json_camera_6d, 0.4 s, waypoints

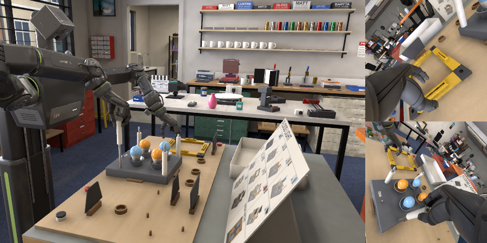R -222 6 964, -3 98 18, 96 -2 28, 10, tips 13 26 105, 20 48 105, 6 50 106, -8 36 48, -18 34 44. L -62 76 1334, -3 97 26, -97 -9 24, 50, tips 12 -8 104, 20 -70 105, 5 -70 105, -8 -34 56, -18 -32 50. Base. Camera 476, 3 -97 -26
{"right": {"position": [-0.222, 0.006, 0.964], "rotation": [-0.276, -0.183, 0.944, 0.961, -0.021, 0.277], "gripper": 0.010, "thumb": [0.013, 0.026, 0.105], "index": [0.020, 0.048, 0.105], "middle": [0.006, 0.050, 0.106], "ring": [-0.008, 0.036, 0.048], "little": [-0.018, 0.034, 0.044]}, "left": {"position": [-0.062, 0.076, 1.334], "rotation": [-0.260, 0.242, -0.935, -0.965, -0.091, 0.245], "gripper": 0.050, "thumb": [0.012, -0.008, 0.104], "index": [0.020, -0.070, 0.105], "middle": [0.005, -0.070, 0.105], "ring": [-0.008, -0.034, 0.056], "little": [-0.018, -0.032, 0.050]}, "base": [0.000, 0.000, 0.000]}

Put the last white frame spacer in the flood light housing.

{"right": {"position": [-0.222, 0.017, 0.967], "rotation": [-0.276, -0.184, 0.943, 0.961, -0.021, 0.277], "gripper": 0.000, "thumb": [0.013, 0.037, 0.102], "index": [0.019, 0.045, 0.104], "middle": [0.005, 0.044, 0.103], "ring": [-0.009, 0.035, 0.048], "little": [-0.018, 0.034, 0.044]}, "left": {"position": [-0.062, 0.076, 1.334], "rotation": [-0.260, 0.242, -0.935, -0.965, -0.092, 0.245], "gripper": 0.050, "thumb": [0.013, -0.008, 0.105], "index": [0.020, -0.070, 0.105], "middle": [0.005, -0.070, 0.105], "ring": [-0.008, -0.034, 0.055], "little": [-0.018, -0.032, 0.050]}, "base": [0.000, 0.000, 0.000]}
